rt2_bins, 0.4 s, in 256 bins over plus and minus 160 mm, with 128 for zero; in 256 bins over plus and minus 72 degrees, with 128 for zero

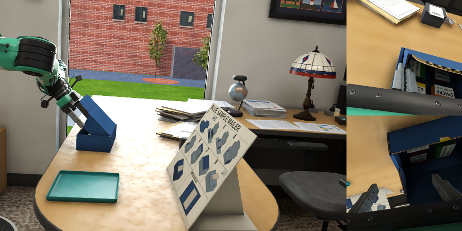R 558 -85 126, 67 -6 -74, 15 99 6, 110. L 590 101 110, 85 -8 -52, -6 -100 5, 2. Base. Camera 628 -1559 502, 19 96 -22, 98 -17 9

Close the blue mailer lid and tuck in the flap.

0 84 133 175 116 134 154 1 128 128 128 128 128 128 254 128 128 128
